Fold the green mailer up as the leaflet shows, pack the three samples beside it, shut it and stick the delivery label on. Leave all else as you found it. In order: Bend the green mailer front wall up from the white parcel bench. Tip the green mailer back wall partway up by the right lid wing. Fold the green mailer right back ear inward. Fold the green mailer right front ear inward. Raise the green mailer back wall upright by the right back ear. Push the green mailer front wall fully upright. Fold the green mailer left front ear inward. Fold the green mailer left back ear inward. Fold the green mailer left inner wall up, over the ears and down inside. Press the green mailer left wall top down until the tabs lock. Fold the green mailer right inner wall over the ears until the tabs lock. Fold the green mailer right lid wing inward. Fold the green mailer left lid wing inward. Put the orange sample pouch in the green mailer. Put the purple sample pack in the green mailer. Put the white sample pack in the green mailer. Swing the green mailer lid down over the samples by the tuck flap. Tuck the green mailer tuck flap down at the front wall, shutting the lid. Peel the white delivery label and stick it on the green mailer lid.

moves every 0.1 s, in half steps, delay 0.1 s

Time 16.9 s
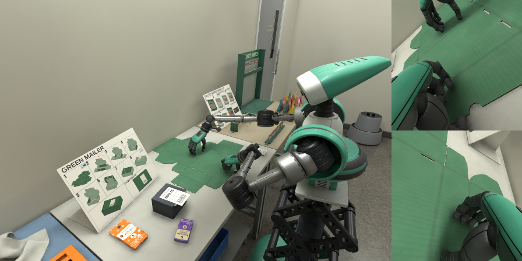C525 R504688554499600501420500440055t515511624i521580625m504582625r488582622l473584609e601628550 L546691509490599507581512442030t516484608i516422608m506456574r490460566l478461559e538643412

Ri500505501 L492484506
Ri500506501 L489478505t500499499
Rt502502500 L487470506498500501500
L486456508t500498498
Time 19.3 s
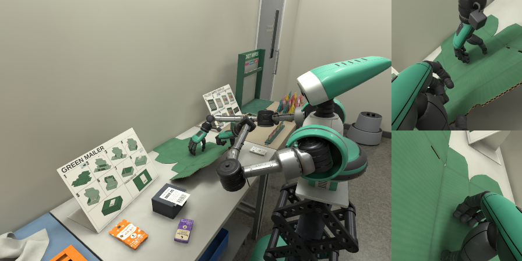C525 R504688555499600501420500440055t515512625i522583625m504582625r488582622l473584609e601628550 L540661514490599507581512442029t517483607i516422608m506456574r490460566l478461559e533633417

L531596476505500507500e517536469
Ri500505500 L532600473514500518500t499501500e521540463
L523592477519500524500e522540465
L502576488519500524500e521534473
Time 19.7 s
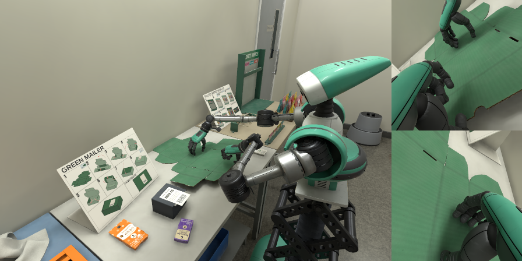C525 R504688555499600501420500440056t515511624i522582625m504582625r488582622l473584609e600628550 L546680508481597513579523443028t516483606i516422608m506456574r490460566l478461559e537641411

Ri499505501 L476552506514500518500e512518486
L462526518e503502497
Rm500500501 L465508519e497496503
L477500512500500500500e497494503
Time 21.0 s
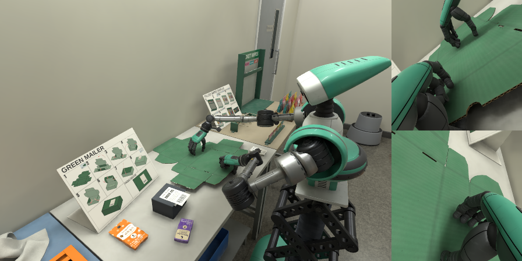C525 R504688554499600501420500440055t515511625i521582625m504582625r488582622l473584609e600628550 L541689510470593521576536446029t516483607i516422608m506456574r490460566l478461559e538643409

Ri499505500
R503534503t506499500i499508500m500503500r500503500l500503500
R509508501i499509500m500504500
R515478496t506498500i499509500
R535456485499504498500t502498500i500507500m500503500e561504561
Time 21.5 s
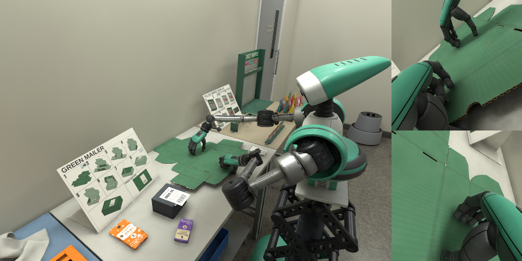C525 R505688554500600501420501440060t519511625i520588625m504585625r488585622l472587609e604629554 L540689510471593521576536446029t516483607i516422608m506456574r490460566l478461559e538643409

R560442477500506500500t496498500i501498500m500501500 L500500500
R573468473498506501500t495499500i501495500m500499500 Lt500501500
R566508476i501494500
R545540483499502498500
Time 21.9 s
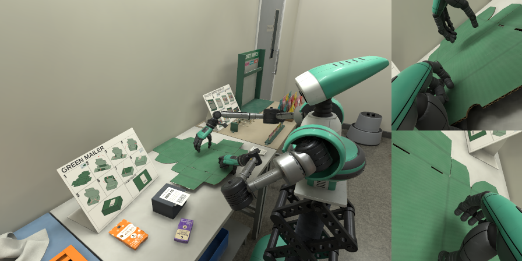C525 R518680550499600501418500443062t516509625i521586625m504585625r488585622l472587609e620631566 L540689511470593521576536446030t516484607i516422608m506456574r490460566l478461559e538643409

R522552491
R509550496
R504542498
R503534501 L495490504498500496500t500499500
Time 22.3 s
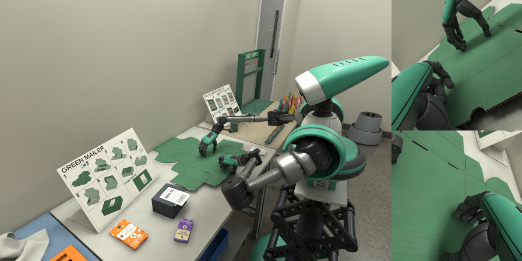C525 R520687548499600501418500443062t515508625i521585625m504585625r488585622l472587609e622635566 L540689511471593521576536446030t516485607i516422608m506456574r490460566l478461559e538643409

L483472512494500492500
Rt500502500 L470454522493500490500t500499499
L459446531495500493500
Rt500502500 L451450538t501497498
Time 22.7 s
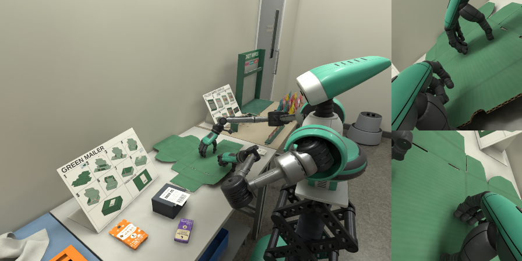C525 R520687548499600501417500444062t515507624i520585625m504585625r488585622l472587609e622635566 L537683512475595518578530445032t515486608i516422608m506456574r490460566l478461559e536639411

R505532502 L442462542e487474525
Rt500503500 L439478546502500504500t501497498e491480524
L439494546507500510500t501497498e496492521
Ri501501501 L445508539509500511500e501502517
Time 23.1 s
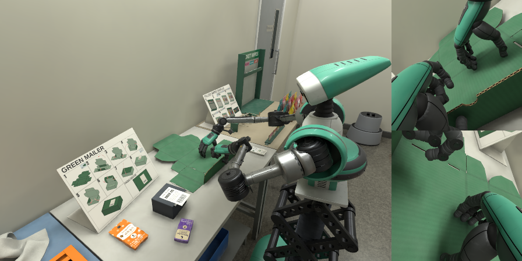C525 R520688548499600501417499444062t515507624i520585625m504585625r488585622l472587609e622635566 L526677520474595518577532445030t516485607i516422608m506456574r490460566l478461559e534636416

L454522531508500509500e504508514
Rt501503501 L467520521505500507500
Rt501503501 L483514512
Ri502500500
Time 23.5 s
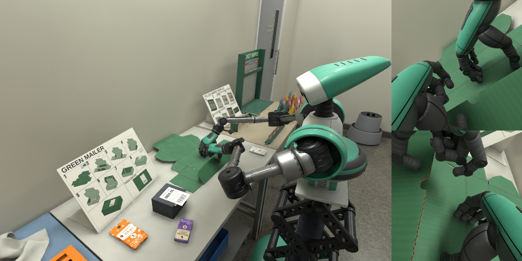C525 R520687548498600501417499444061t515509624i520586626m504585625r488585622l472587609e622635566 L520679525468592522575539446028t516483606i516422608m506456574r490460566l478461559e534637418

Rt501503500
Lt500500499
L502498495
L523480482498498496500t500501500
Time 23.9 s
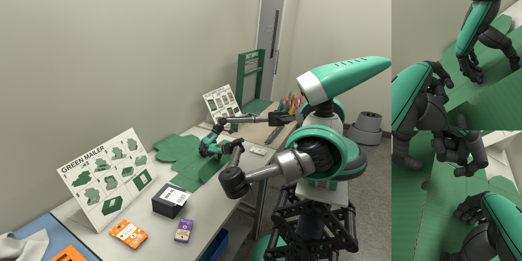C525 R520688548499600501417499444062t515508624i521586625m504585625r488585622l472587609e622635566 L520679525468592522575539446028t516482606i516422608m506456574r490460566l478461559e534637417

L537456469495506493500t499501500
Ri501499501 L541436465491522493500t499502500e484462457
L520442470482546493500e479440446
Rt500504501 L480470485468570492500e477426447
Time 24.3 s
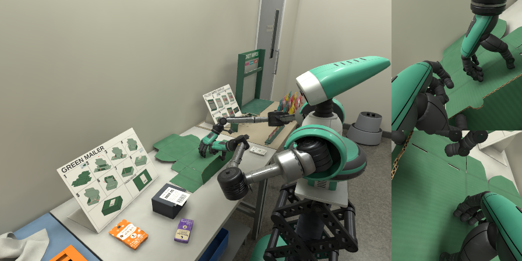C525 R520688548499600501417499444062t515508624i521585625m504585625r488585622l472587609e622635566 L528669519474594521570534437029t516483607i516422608m506456574r490460566l478461559e531630409

L455498497463584494500t500501500
L451516503466590502500
L459530505470590511500e489448505
Rt500505500m500499500 L467546503476588519500e492464521
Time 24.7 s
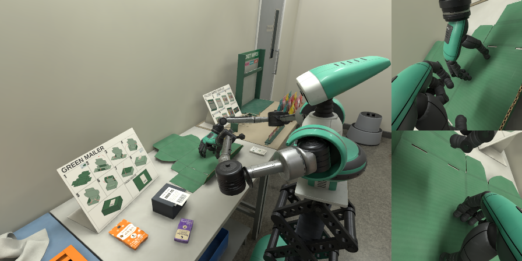C525 R520687548499600501417499444062t515508625i521585626m504585625r488585622l472587609e622635566 L520670518482598507514510401030t515484607i516422608m506456574r490460566l478461559e528617406

Rt500511500i500496500m500497500 L476564504482578523500
Rt501518498i500492499m500495499 L485590504492554523500
L490596502500532520500
Rt501515499i500492500m500499500 L496576500501514513500
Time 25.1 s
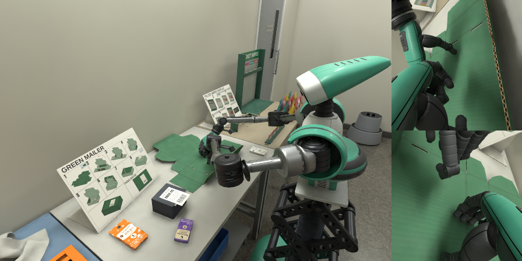C525 R520688548499600501417500444058t515510624i521585625m504580624r488585622l472587609e622635566 L516686518470595509472500404030t515484607i516422608m506456574r490460566l478461559e529620410

Rt501510499i500494500m500502500 L496550502502504506500
Rt500505500i500496500 L499538503
R505518502t501503500i500497500m500502500 L498532501
R503486503498500496500t501501500i501497500 L497534499497500499500t501500500
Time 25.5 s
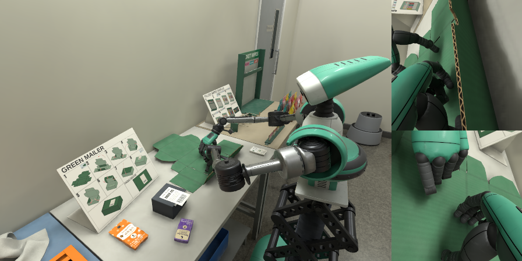C525 R521688548499600501417500443055t513514624i520585625m504582625r488585622l472587609e622635566 L516691518466594511470501404029t515484607i516422607m506456574r490460566l478461559e529623411

R501454523495512493500t502499500i501498500m500502500e507474517
R500432565487542486500t500496500m500500501r500498500l500498500 Lt502501501
R506436604479568476500t500495500i500502500m500502500r500501500l500501500
R510448624473582472500m500501500r500501500l500501500 Lt502501501
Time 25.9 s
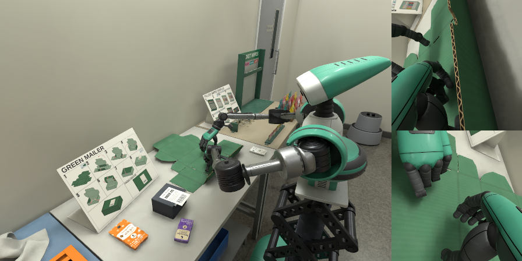C525 R522678556506600495408503460056t515512624i521583625m504583625r488585622l473586609e624629570 L516691518466594511470500405029t515483607i516422607m506456574r490460566l478461559e529623411

R509460627468584472500r500501500
R504478611457580477500 Lt503501501i500500502
R503492592446576482500
R502504575437574486500 Lt503502501
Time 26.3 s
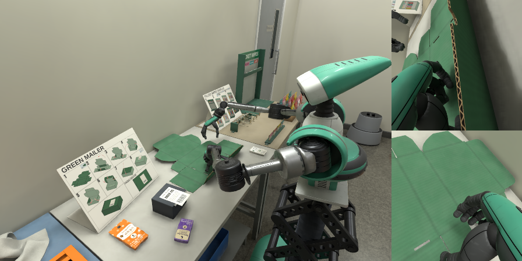C525 R525670578512592462403519515060t515509624i521584625m504585625r488586622l472588609e622625570 L516691518466594510470500405029t515483607i516422607m506456574r490460566l478461559e529623411

R502512565434572489500
R502518560433570492500
R503518558431570492500
R504518555431570492500 L497534499i499498502
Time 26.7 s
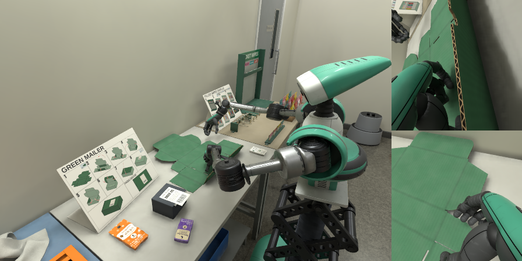C525 R525670590487563423422542547060t515509624i521584625m504585625r488586622l472588609e620626569 L516691518466594511470500405029t515484607i516423607m506456574r490460566l478461559e529623411

R504518550436566493500 Lt504501501
R504516544445558493500
R501514532459542496500
R499508518478522499500 L497534499499500498500
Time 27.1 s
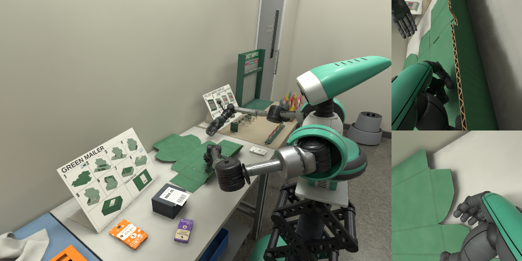C525 R526672599452529417448567553060t515509624i521584625m504585625r488586622l472588609e624630569 L516691518466594511470500405029t515484607i516423607m506456574r490460566l478461559e529623411

Lt504501500i499497502
hold
hold
hold
hold
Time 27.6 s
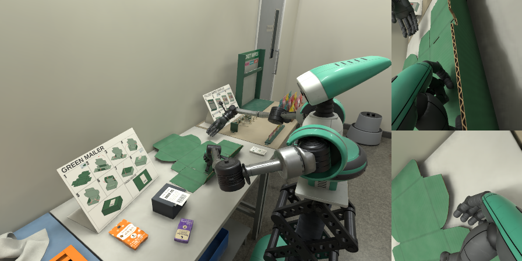C525 R526672600447524418451570552060t515509624i521584625m504585625r488586622l472588609e624631569 L516691518467594511469500405029t516484607i516423607m506456574r490460566l478461559e529623411

Rt510505501i501508500m500503501 Li499496502
Rt539526496i502520497m500514501r499508500l499502499
R494506502499500498500t554550481i504543485m500543495r498522499l497508497
Rt543568463i504544479m500552487r497540490l491523488e502494504 Lt504501500
Rt506571454i503533480m501549478r496543483l490530480
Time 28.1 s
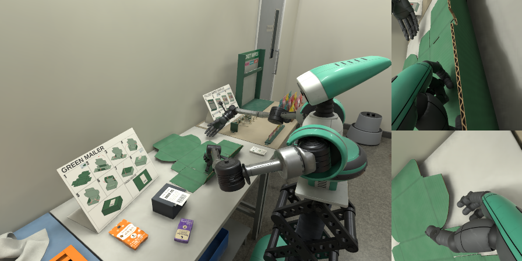C525 R526672600448524418452571552050t574566600i525630609m504633618r485617617l467603603e624630569 L516691518467594511469500405029t516484607i516423607m506456574r490460566l478461559e529623411

Rt487549466i502515487m501524485r497530484 Lt505501501
Rt484525481i501507493l496511490
Rt491507496i501502498m500498502r498508493l498504496
Rt496495507i502491508m500460520r498490505l498499501 Li499496503
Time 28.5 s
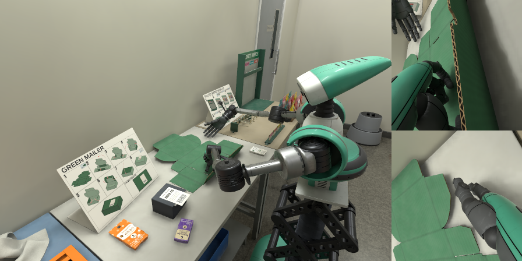C525 R525671599448524418451570552026t558602574i527640600m505646609r485634608l462619590e625630570 L516691518466594511469500405029t516483607i516422607m506456574r490460566l478461559e529623411

Rt492487515i503482515m500409505r502438510l503471514
Rt484480517i502478516m501399461r504404479l511430503 Lt505502501
Rt479482512i501478513m501435441r506420448l515423469
Rm501480456r503465442l509450454
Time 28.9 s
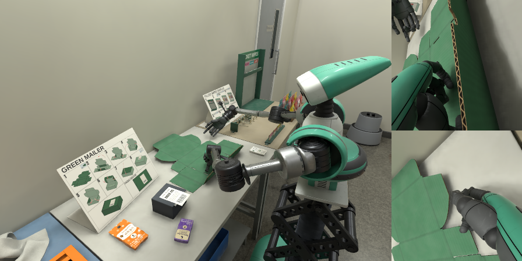C525 R526672600448524418452571552000t538582593i529614619m505539575r490537578l473540581e625630570 L516691518467594511469500405029t516484607i516423607m506456574r490460566l478461559e529623411

Rt491497501l505487464
Rt497497501m500500493l503500488 Li499495502
Rm500501495l502501495
R484516494488512498500l501501496
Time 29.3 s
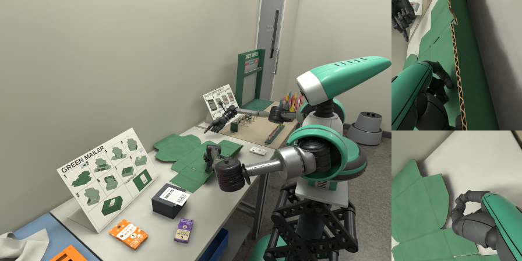C525 R526672600448524418452571552000t533579594i529610621m506539565r490537559l478537558e625630570 L516691518467594511469500405029t516484607i516422607m506456574r490460566l478461559e529623411

R472532480474524496500l501500498
R462540468465532495500l500500499 Lt505502500
R458536464463532496500
R459524461468526496500
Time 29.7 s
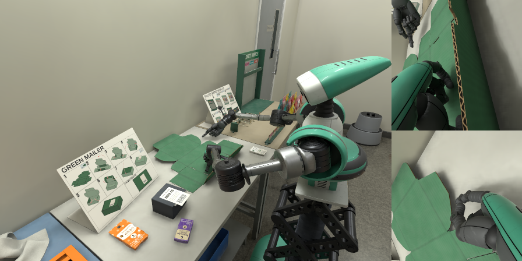C525 R519677594432509427463582544000t533578595i529610621m506540564r490537559l478537555e627637568 L515691518467594511469500405030t516484607i516422607m506456574r490460566l478461559e529623411

R464510461476516495500l500500499
R469502463482506495500
R472500466485500496500
R475502467488496497500
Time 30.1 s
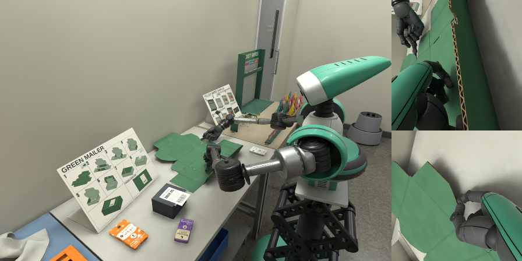C525 R513677585428501431469589534000t533578595i529610621m506540564r490537559l478537554e626639566 L515691518466594511469500405030t516484607i516422607m506456574r490460566l478461559e529623411

R477502466492490497500
R485496465503478501500
R494488466516468511500i499499501
R513480468534464529500
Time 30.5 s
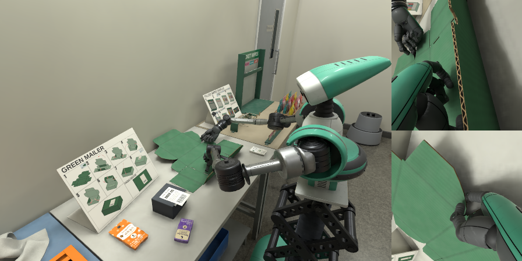C525 R511675577440502420460586532000t533578595i528611621m506540564r490537559l478537554e622638564 L515691518467594511469500405030t517484607i516422607m506456574r490460566l478461559e529623411

R532474469551466548500e570526522 Lt504502501
R550474463556478559500 Le502506504
R555476457550490561500i501498501
R559482451540496552500 Lt503502501
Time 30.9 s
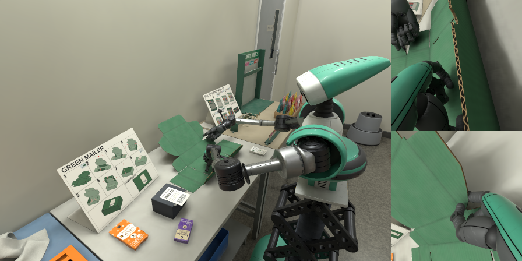C525 R522670569448512416427546551000t533578595i528612621m506540564r490537559l478537554e641646567 L515691518466594511470500405030t517484607i516422607m506456574r490460566l478461559e529622411

R561490450533498540500
R559500451530498529500i501495501
R556508454529496522500
R552518460531494517500
